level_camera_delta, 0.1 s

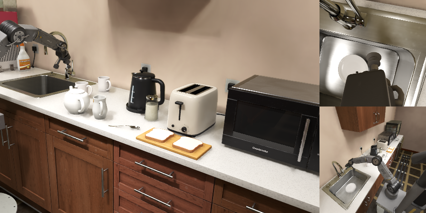R -586 419 1961, 10 78 61, 99 0 -16, 40. Base. Camera 1363, 2 32 95, 100 -5 0

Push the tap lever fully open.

R510499523511490499500 B500500500
